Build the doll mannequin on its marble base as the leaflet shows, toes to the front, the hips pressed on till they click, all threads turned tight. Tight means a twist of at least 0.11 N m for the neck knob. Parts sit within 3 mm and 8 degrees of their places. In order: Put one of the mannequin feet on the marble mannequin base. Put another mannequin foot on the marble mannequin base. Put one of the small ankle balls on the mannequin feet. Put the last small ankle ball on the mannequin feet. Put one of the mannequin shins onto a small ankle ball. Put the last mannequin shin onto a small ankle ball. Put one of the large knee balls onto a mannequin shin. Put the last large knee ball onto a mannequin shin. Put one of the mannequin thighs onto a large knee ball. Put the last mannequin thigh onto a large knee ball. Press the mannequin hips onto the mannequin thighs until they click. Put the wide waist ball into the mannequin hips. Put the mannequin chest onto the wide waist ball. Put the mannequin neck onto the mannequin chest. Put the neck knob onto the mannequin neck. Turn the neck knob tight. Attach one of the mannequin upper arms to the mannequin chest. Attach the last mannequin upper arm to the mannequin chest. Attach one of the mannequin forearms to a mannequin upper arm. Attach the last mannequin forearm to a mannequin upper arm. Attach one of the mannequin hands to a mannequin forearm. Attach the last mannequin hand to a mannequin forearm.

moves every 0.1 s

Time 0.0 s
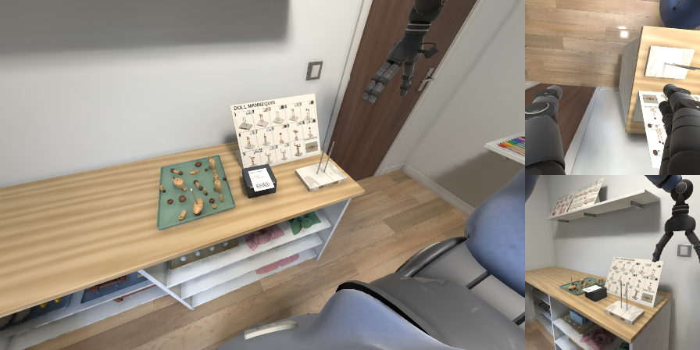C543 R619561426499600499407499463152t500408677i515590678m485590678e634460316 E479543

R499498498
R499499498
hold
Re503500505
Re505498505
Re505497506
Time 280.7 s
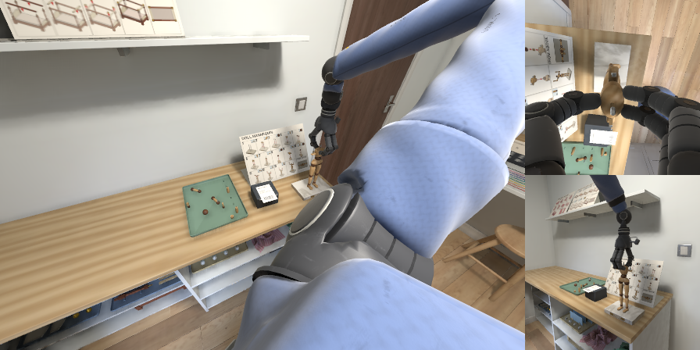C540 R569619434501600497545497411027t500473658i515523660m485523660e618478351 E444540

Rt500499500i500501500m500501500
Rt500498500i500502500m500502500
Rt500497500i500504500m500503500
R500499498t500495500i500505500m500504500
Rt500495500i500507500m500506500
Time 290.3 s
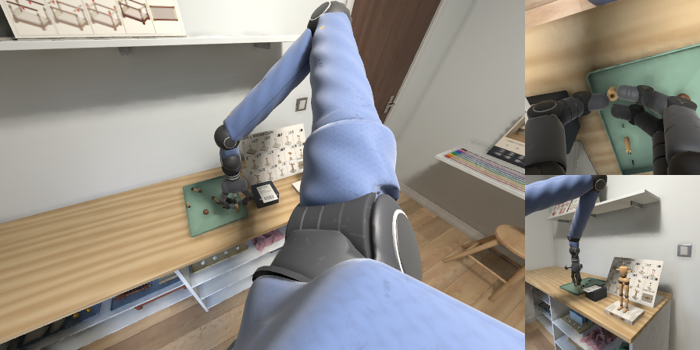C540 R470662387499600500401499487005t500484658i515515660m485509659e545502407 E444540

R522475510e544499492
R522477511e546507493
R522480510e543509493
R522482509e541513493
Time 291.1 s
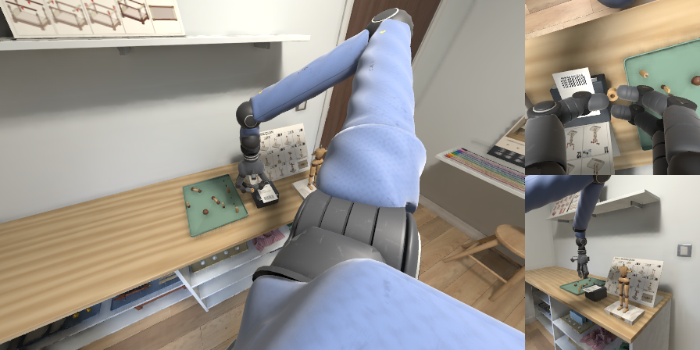C540 R488647397499600500401499487005t500484658i515515660m485509659e581506398 E444540

R522486509
R522486509
R522485510
R525483511
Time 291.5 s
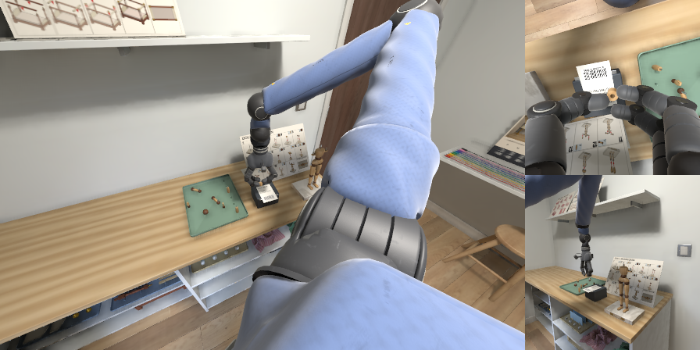C540 R498641402499600500401499487005t500484658i515515660m485509659e591502391 E444540

R529481513
R532479515
R538476518e520470469
R545472521501500500500e520466463
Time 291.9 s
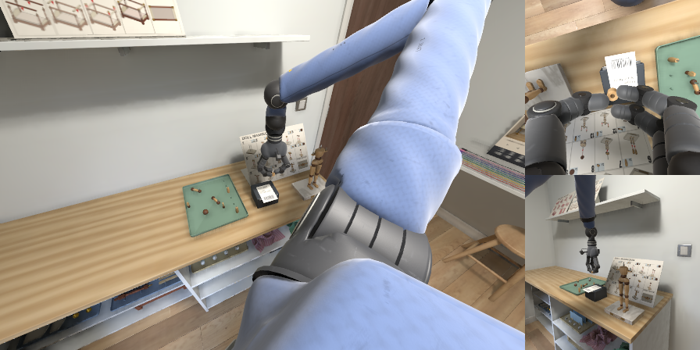C540 R514632410499600500401499487005t500484658i515515660m485509659e601491378 E444540

R549470522e520468461
R548470522e517473463
R548470522
R549470523
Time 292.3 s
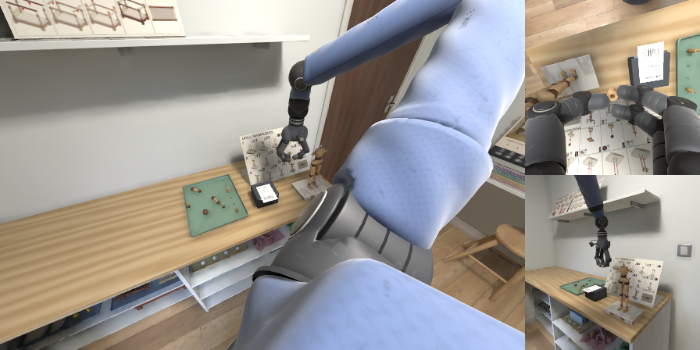C540 R535619421499600501401499487005t500484658i515515660m485509659e609477361 E444540

R548470523
R548471522
R547472522
R547474522501501499500
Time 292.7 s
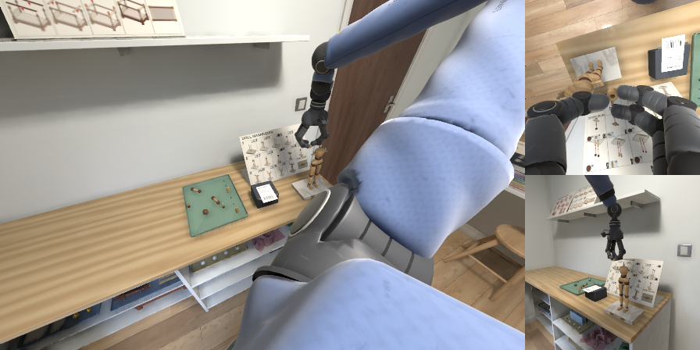C540 R556607431499600501401499487005t500484658i515515660m485509659e613470348 E444540

R538483517
R526492512e499497499
R513498506e497499503
R504499501
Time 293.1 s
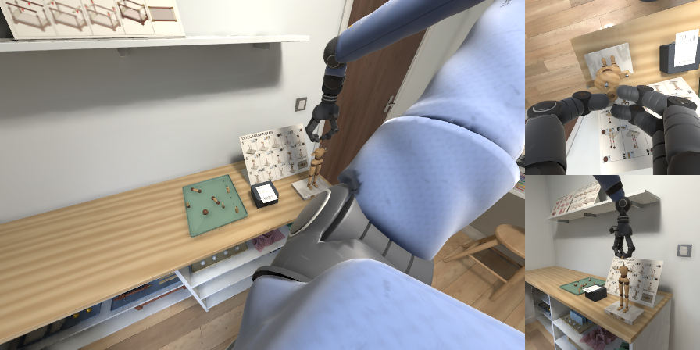C540 R566604436499600501401499488005t500484658i515515660m485509659e613467345 E444540

hold
hold
R504501498500500499500
R508504497
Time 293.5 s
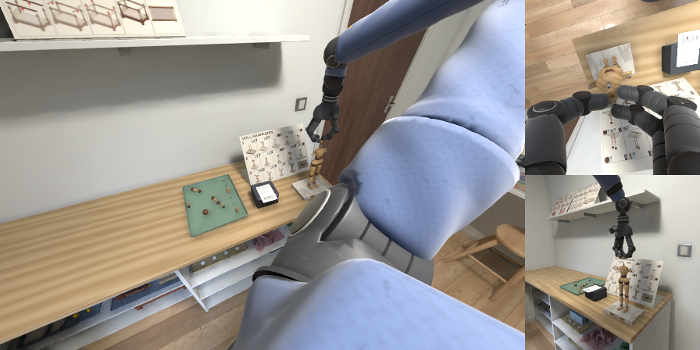C540 R567605436500600501401500488005t500484658i515515660m485509659e613467345 E444540

R506506498500500499500
R502505498
R500503499
R500502499
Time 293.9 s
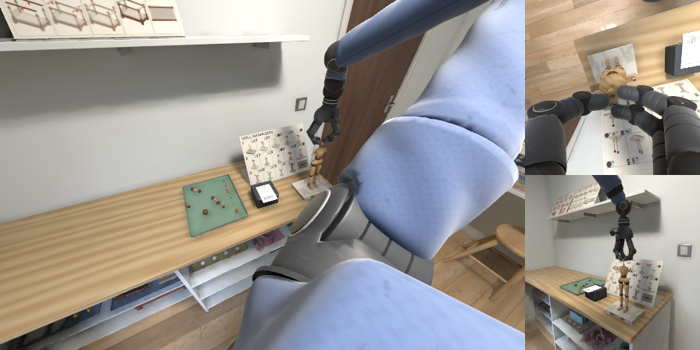C540 R569607436501600501401501488005t500484658i515515660m485509659e613468346 E444540

R500502498
R500502498
R500502499
R499501499
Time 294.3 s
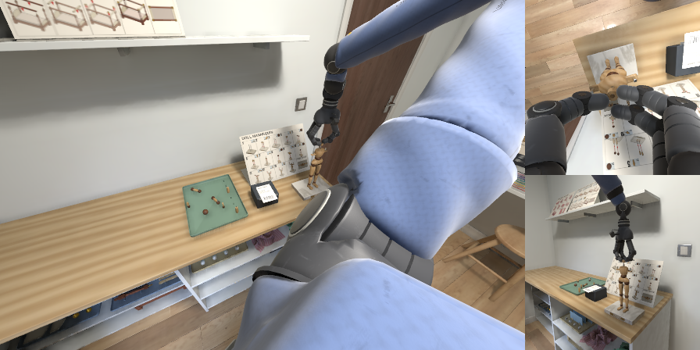C540 R569609436501600501401501488005t500484658i515515660m485509659e613469346 E444540

R499500498
R500499498
hold
hold
R500504498501500500500
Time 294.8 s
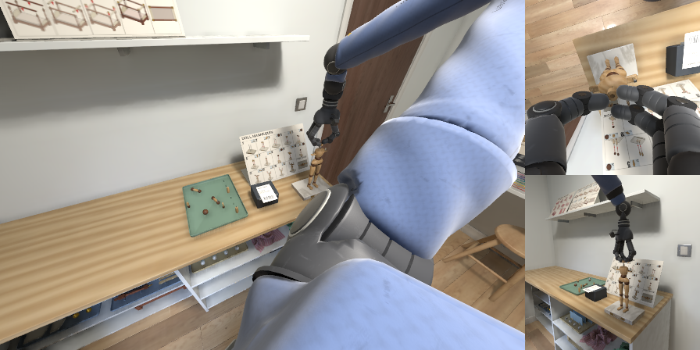C540 R569609436501600501401501488005t500484658i515515660m485509659e613469347 E444540

R500509498502500501500
R500509499
R500507499i500498499
Rt500501500i500499500
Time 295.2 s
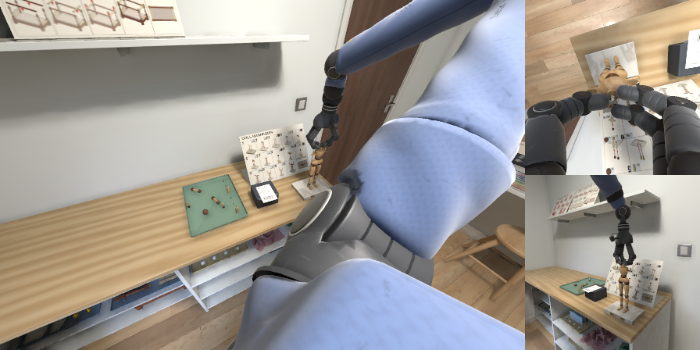C540 R568614436500600503401500488005t500484658i515515660m485509659e615471347 E444540

R499500498t500499500i500501500m500501500
Rt500497500i500502500m500503500
Rt500496500i500504500m500504500
Rt500496500i500505500m500505500
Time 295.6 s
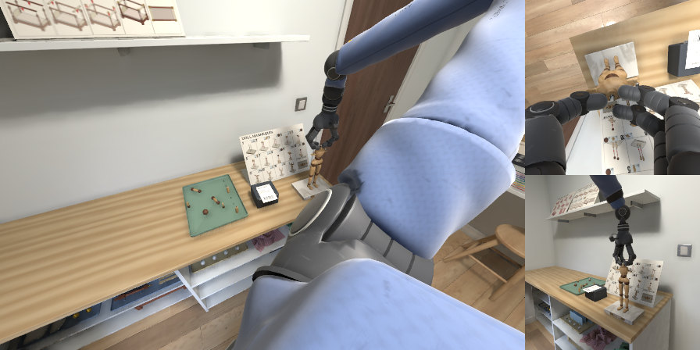C540 R568614436500600503401500488011t500480659i515518661m485512659e615471347 E444540

Rt500497500i500503500m500508501
Rt500499500
hold
Rm500502500
hold
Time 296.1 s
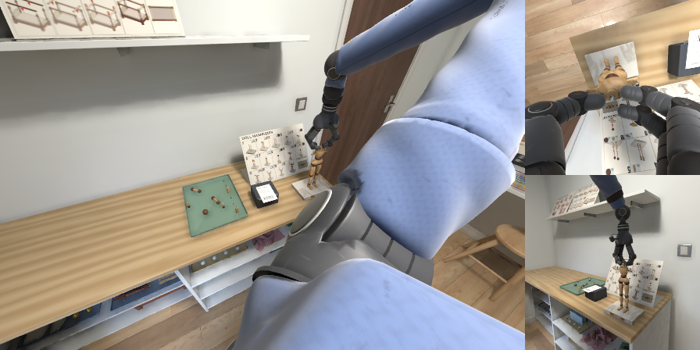C540 R568614436500600503401500488018t500479659i515520661m485519660e615471347 E444540

Rm500501500
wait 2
R500487499
R496476498
R482474493500497500500
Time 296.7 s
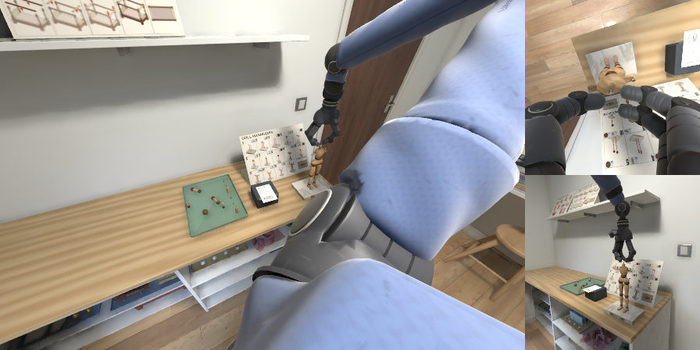C540 R567608435500600503401500487018t500479659i515520661m485519660e614469345 E444540

R466481487500494500500
R454497484500491500500
R447513483499487500500
R446522483499483500500e485510531
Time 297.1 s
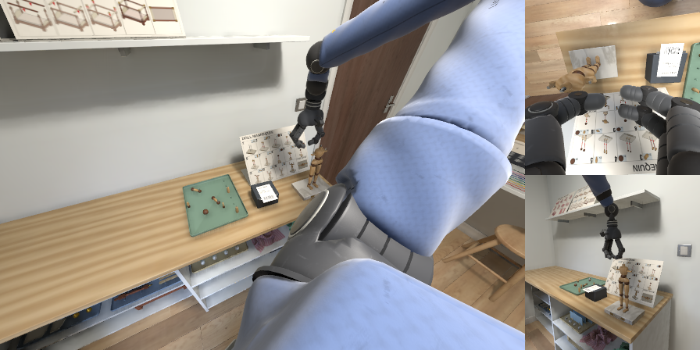C540 R546609429500600503404501471018t500479659i515520661m485519660e610468350 E444540

R446524482499481501500t500496500i500504500m500504500e484512532
R446524481500480501500t500494500i500506500m500506500
R446524480500478500500
R447524480500477500500
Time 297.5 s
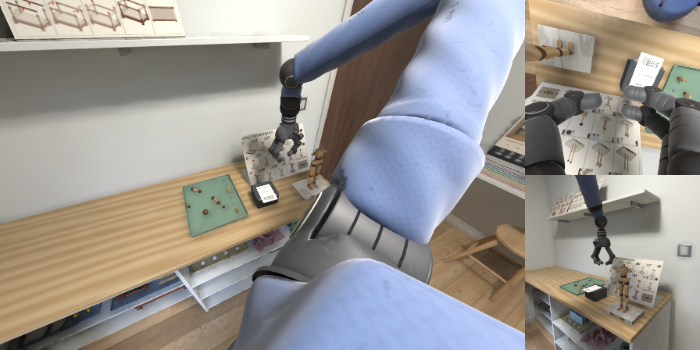C540 R523620421500600502419501442029t500473659i515525661m485525660e601473364 E444540

R448525481500476501500
R451523482499477501500e475522536
R455521484499478501500i500500499e473520533
R459519485500480501500e476521530
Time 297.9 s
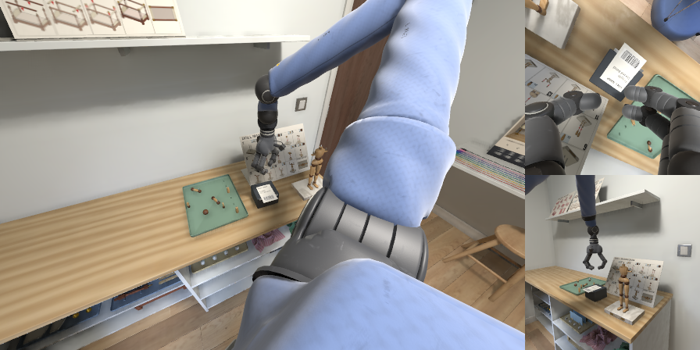C540 R502631414500600501444500417030t500473659i515525660m485525660e589482380 E444540

R463516486500482501500e483528528
R467514488500484501500
R468514488500485501500
R468514488500484500500
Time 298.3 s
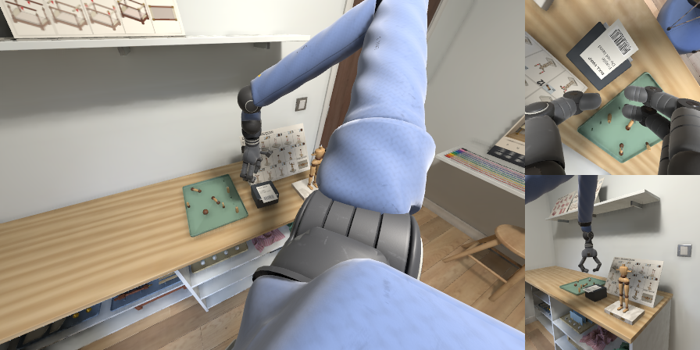C540 R486638408500600500466500406030t500473659i515525660m485525660e578489391 E444540

R468515488500484500500
R467515488500485501500
R467514488500485501500e469513517
R467514488500485501500
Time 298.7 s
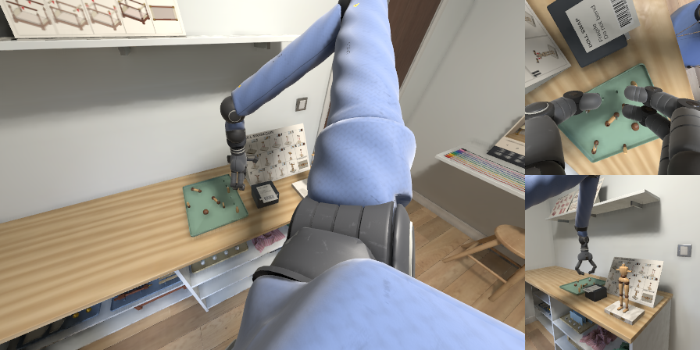C540 R472646404500600500490500401030t500473659i515525660m485525660e561492399 E444540

R466515487500485501500
R464516486500484501500
R462517486500484501500
R459518486500484501500
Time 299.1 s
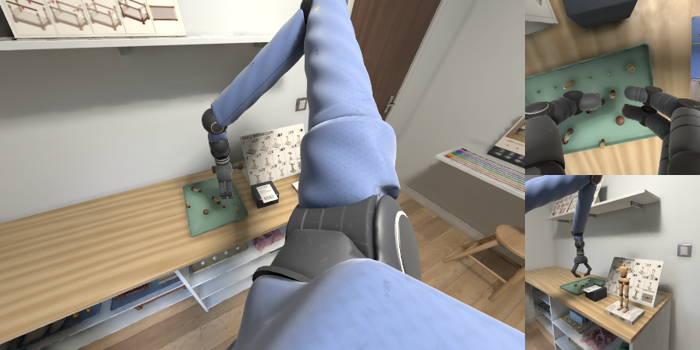C540 R456654398501600500514500401030t500473659i515525660m485525660e538493403 E444540

R455521484500484501500
R452523483500484501500
R451525483500485501500
R456525485500487501500
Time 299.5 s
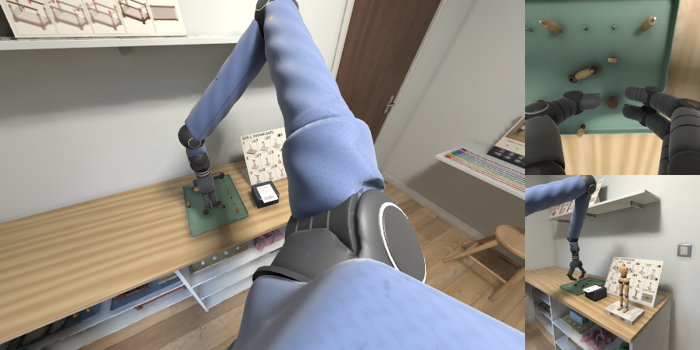C540 R435666391501600500537499407030t500473659i515525660m485525660e509496404 E444540

R469522488500492501500e468525506
R482515493500496502500e490528510
R494506498e501517507
Re502507503
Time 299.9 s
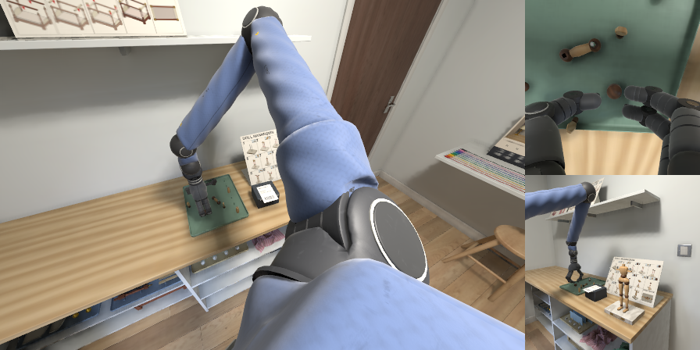C540 R428672388500600500543499410030t500473659i515525660m485525660e500504405 E444540

hold
R499498498501500500500
hold
hold
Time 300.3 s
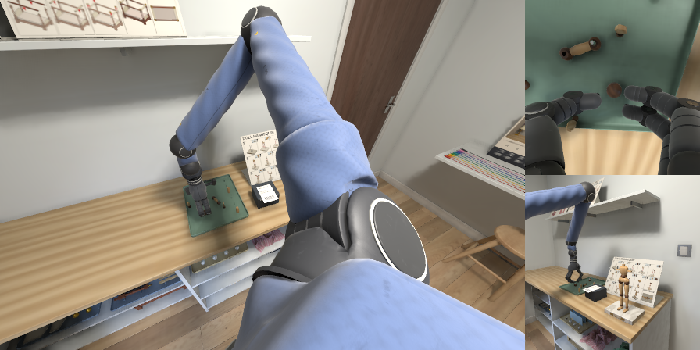C540 R428672388500600500543500410030t500473659i515525660m485525660e500504406 E444540

hold
hold
R501498499
R501498499
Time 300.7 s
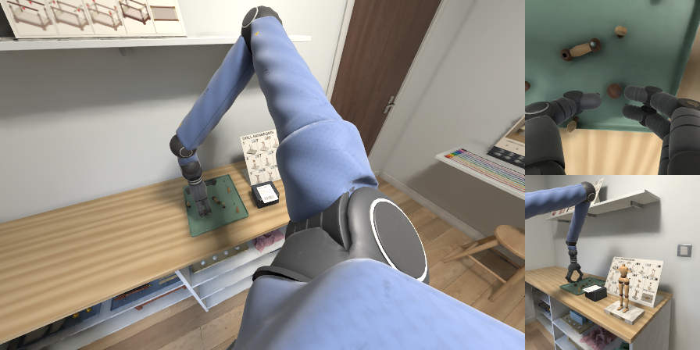C540 R428672389500600500543500409030t500473659i515525660m485525660e500504406 E444540

R501498499
hold
hold
R501507499
R501515499
